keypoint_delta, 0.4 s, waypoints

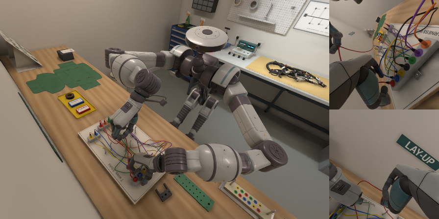R -117 523 386, -11 99 -10, -67 -14 -72, 0, tips 24 51 134, 28 65 136, 9 56 78. L -60 693 292, -38 86 -33, 73 5 -68, 17, tips 24 -32 133, 25 -84 135, 9 -55 94. Base. Camera 777, 7 67 74, 99 -11 0

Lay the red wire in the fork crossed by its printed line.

R500500500t504522485i505479485m500500501 L537441518503500497496499504t500501500i500500500m500500500 B500500500
